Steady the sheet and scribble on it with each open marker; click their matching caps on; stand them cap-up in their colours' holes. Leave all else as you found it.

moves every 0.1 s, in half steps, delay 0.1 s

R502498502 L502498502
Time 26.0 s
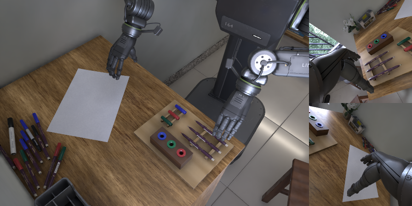C552 R481660411500600500442500419080t513490603i518589604m503590605r489590602l476588586e479616505 L556660359500600500558500581081t513510603i518411604m503410605r489410602l476412586e645606368

hold
Li501500500r500509501l500502501
Lm501500500r500536496l502520506
Li502500500m502500500r502554473l505545497
Lr502545456l506552474
Lr502521459l504534460
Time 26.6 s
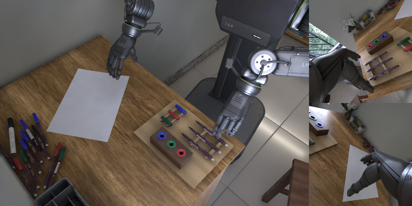C552 R481660411500600500442500419080t513490603i518589604m503590605r489590602l476588586e479616505 L557660359500600500558500581081t513510603i519411604m504410605r489445597l478433591e645606368

hold
Ll500500487
Ll501500498
Rm500499500 Lr500500499l500500498
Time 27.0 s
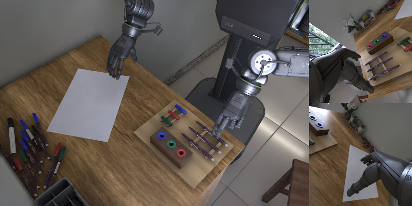C552 R481660411500600500442500419080t513490603i518589604m503590605r489590602l476588586e479616505 L557660359500600500558500581081t513511603i520411604m505410605r491466556l482468553e645606368

Ri498500500m500484499r500491501l500498501
Ri496500500m500463488r500464495l502480506 Ll500500498
Ri496500500m501452468r502446473l505455497
Ri497500500m502464463r502456456l506448473
Rm502483472l504466460
